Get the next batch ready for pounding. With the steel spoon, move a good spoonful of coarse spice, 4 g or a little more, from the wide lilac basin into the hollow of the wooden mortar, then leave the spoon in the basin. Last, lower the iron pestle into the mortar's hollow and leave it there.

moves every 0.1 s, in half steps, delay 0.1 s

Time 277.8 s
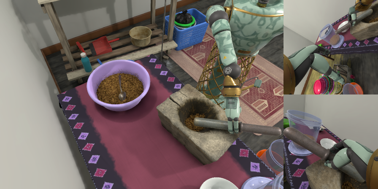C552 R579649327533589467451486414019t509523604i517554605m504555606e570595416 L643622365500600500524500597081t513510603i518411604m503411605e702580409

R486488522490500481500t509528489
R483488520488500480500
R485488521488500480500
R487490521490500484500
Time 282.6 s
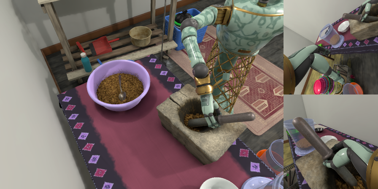C552 R567653335560573466451500413023t514520604i516556605m505556606e547610426 L643622365500600500524500597081t513510603i518411604m503411605e702580408

Rt500494499i500509500m500509499
R502498507t499488499i501516500m499515499
Rt499488500i502517500m499512500
Rt499493500i501508500m499506500
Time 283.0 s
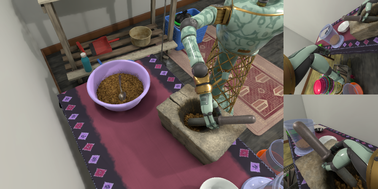C552 R566653336560573466450499413044t513512604i517568605m504568605e546610426 L642622365500600500524500597081t513510603i518411604m503411605e701580408

R505502504t500499501i501499501m500500501
R496498507i500496501 L502500501
R487494512
R480484517
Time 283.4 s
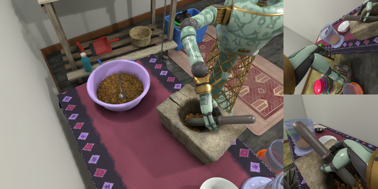C552 R566652336560573466451500413049t513508604i518571606m504570605e546610426 L643622365500600500524500597081t513510603i518411604m503411605e701580408

R478470520
R479456519
R483444514
R490436512
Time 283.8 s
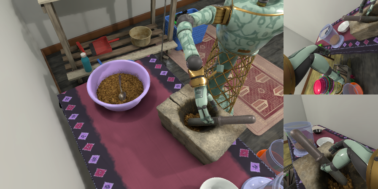C552 R561647339560573466451500413049t513509605i518570606m504570606e543608430 L642622365500600500524500597081t513510603i518411604m503411605e701580408

R496432507
R500436506
R505444504
R503464503
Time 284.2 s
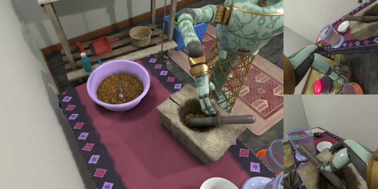C552 R559632340559573466451500413049t513509605i518570606m504570606e543602432 L642622365500600500524500597081t513510603i518411604m503411605e701580408

hold
R503498503500500500500
hold
hold
hold
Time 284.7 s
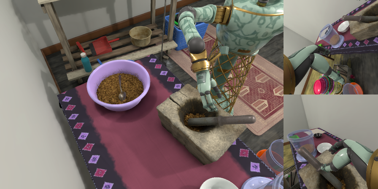C552 R559628340560573466451500413049t513509605i518570606m504570606e544601432 L642622365500600500524500597081t513510603i518411604m503411605e701580408

hold
hold
hold
hold
hold
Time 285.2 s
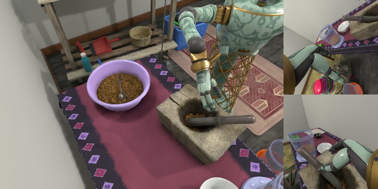C552 R559628340560573466451500413049t513509605i518570606m504570606e544601432 L642622365500600500524500597081t513510603i518411604m503411605e701580408

hold
hold
hold
hold
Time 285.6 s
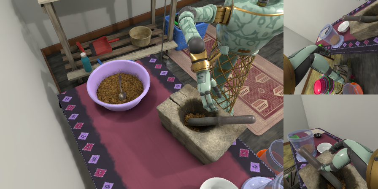C552 R559628340560573466451500413049t513509605i518570606m504570606e544601432 L642622365500600500524500597081t513510603i518411604m503411605e701580408

hold
hold
hold
hold
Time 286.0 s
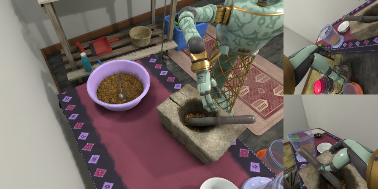C552 R559628340560573466451500413049t513509605i518570606m504570606e544601432 L642622365500600500524500597081t513510603i518411604m503411605e701580408

done
